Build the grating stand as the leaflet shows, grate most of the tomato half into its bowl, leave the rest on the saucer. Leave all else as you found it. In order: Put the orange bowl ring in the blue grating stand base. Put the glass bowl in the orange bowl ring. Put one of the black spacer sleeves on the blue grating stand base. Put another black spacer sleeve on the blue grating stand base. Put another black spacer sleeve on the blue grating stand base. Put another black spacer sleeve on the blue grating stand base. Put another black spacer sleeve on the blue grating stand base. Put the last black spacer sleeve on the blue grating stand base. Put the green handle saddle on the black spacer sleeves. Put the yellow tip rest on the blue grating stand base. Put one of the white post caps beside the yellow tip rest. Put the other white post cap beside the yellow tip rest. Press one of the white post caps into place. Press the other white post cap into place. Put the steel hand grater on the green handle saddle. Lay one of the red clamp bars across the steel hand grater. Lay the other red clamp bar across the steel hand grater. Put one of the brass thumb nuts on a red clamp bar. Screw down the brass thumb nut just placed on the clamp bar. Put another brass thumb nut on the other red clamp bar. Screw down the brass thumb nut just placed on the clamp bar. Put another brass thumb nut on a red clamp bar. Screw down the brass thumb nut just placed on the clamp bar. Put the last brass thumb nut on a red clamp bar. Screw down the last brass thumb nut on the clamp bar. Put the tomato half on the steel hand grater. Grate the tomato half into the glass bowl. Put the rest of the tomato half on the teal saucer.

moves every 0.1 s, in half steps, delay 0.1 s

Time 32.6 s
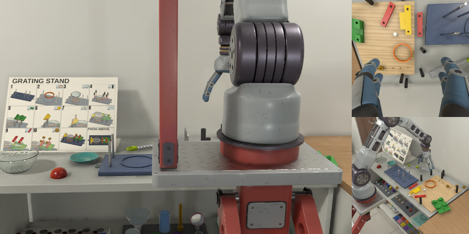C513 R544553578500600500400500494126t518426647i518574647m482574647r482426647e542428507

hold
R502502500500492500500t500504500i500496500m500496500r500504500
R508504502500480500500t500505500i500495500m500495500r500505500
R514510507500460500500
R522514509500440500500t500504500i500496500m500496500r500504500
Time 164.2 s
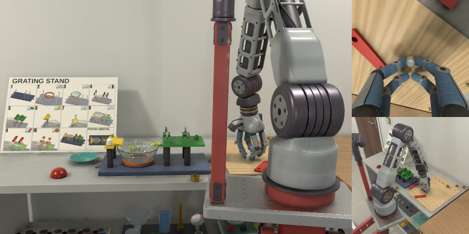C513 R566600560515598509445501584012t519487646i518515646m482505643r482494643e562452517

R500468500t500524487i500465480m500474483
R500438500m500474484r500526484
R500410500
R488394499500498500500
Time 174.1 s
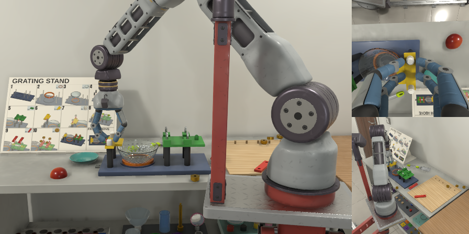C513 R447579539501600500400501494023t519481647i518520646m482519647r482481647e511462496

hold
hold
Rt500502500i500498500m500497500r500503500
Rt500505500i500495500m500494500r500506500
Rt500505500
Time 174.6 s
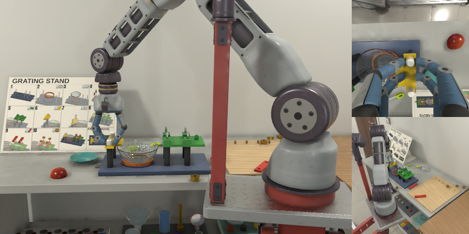C513 R447580539501600500400501494021t519482647i518519647m482518647r482482647e510462497

Rt500505500i500495500m500495500r500505500
Rt500502499i500498499m500497499r500503499
Rt500503498i500495498m500495498r500504498
hold
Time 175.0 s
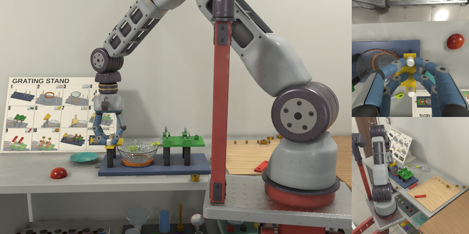C513 R447580539501600500400501494014t519485647i518515647m482512646r482488646e510462497

R498496500t500505498i500494498m500495498r500505498
R500492500t500505499
R500492500
Rm500499500r500501500
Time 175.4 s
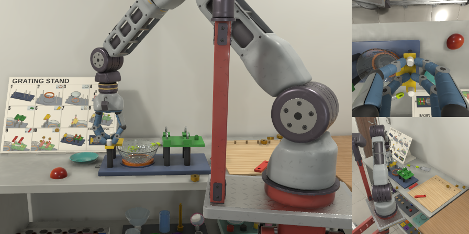C513 R447580539501600500400501494014t519485647i518515647m482508645r482492645e510462497

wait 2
Rt500503499i500497499
R500494500t500500499i500500501
R500480502t500499500i500501500m500501500r500499500
R500466508
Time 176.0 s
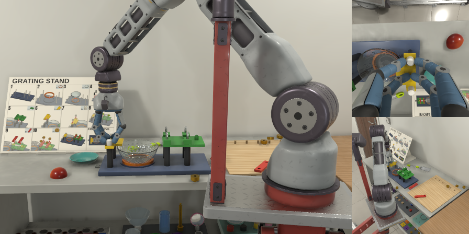C513 R447578539501600500400501494016t519484647i518516647m482508645r482492645e511462496

R498468536t500499500i500501499m500502500r500498500
R497478570t500496500i500505500m500508501r500492501
R496492594t500497500i500504500m500509501r500491501
R494500594i500502500m500509501r500492501
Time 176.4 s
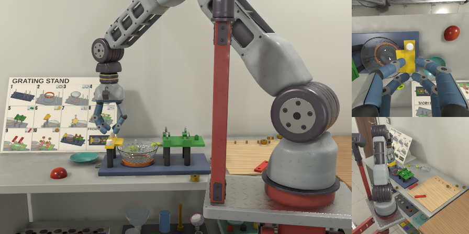C513 R446573548501600500400501494020t519482647i518518647m482512645r482488645e512462499

R495516570r500495501
R498530540
R499536516
R500534506
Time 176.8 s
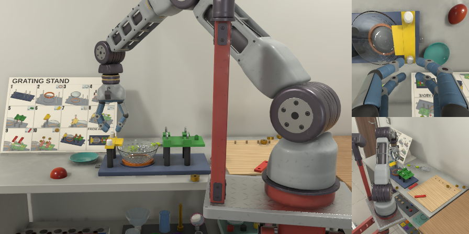C513 R445577560501600499400501494023t519481647i518520647m482518646r482482646e510469507

R500520500r500499500
hold
hold
hold
Rt500505499i500496500m500498500r500503500
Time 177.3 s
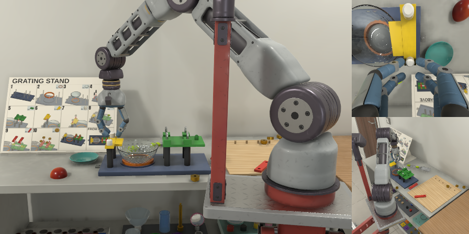C513 R445580561501600500400501494023t519481647i518520647m482519646r482481646e508471509

Rt500506499i500495500m500496500r500505500
Rt500506500i500495500
Rt500499500i500495500m500496500r500505500
Rt500501500i500499500m500499501r500501500
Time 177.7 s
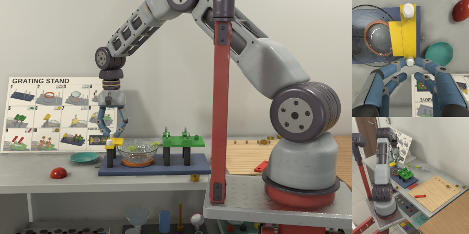C513 R445580561501600500400501494015t519485647i518516647m482515646r482485646e509471508

Rt500504498i500494498m500496499r500504498
R500498500
R500494500t500506498r500504498
R500492500r500502500
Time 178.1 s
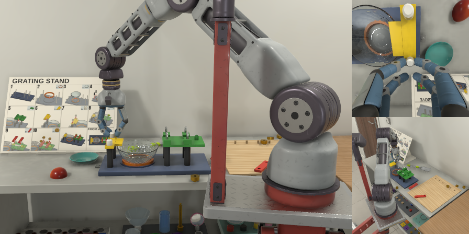C513 R445580561501600500400501494014t519485647i518515647m482512646r482489645e509471508

Ri500494498
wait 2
Rt500502499i500497499
R498496500500502500500t500501500i500501500
Rt500499500m500501500r500499500
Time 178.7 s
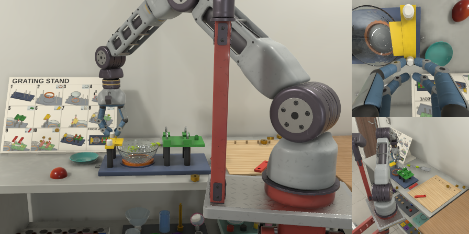C513 R445579561501600500400501494014t519485647i518515647m482511645r482490645e509471508

R500498500i500501500
Rt500500499i500501500m500502500r500498500
Rt500499499i500502500m500502500r500498500
Rt500496499i500505500m500505500r500495500
Rt500496500
